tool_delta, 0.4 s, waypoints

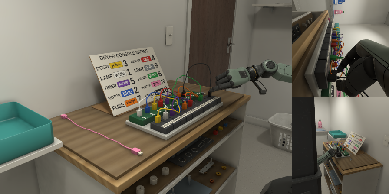R 324 328 1077, -77 53 35, -57 -34 -75, 8, tips 11 39 146, 22 78 150, 8 54 76, -14 52 68. Base. Camera 1267, 0 32 95, 100 0 0

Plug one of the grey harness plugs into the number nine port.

R455512440490491481503t508496502i500499500m500499508r500498511 B500500500
